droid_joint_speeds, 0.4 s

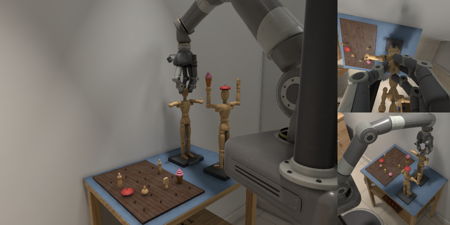R joints -5 34 -8 70 -22 92 35, 700 0 364, -1 0 -100, 42 -91 -1, 29, tips 0 -26 176, 30 5 175, 0 26 177, -30 5 175. Torso joints 792. Camera -278 472 454, 91 -36 -19, -37 -93 -3

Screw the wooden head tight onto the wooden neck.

[-0.26, 0.03, -0.42, 0.01, 0.24, 0.01, 1.83, 0.91, 0.000, 0.000, 0.000, 0.000, 0.000, 0.000, 0.000, 0.000, 0.000, 0.000, 0.000, 0.000, 0.000]
